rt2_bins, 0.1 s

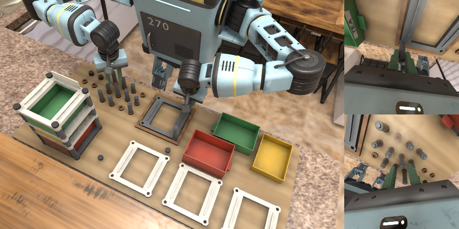R 356 -106 122, 0 0 -100, 72 -70 0, 31. L 297 192 95, -26 1 -97, 1 -100 -1, 17. Base. Camera 851 343 845, -52 -21 -83, -44 90 5

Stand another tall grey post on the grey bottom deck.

0 128 128 128 128 128 128 184 128 128 126 128 128 128 254 128 128 128
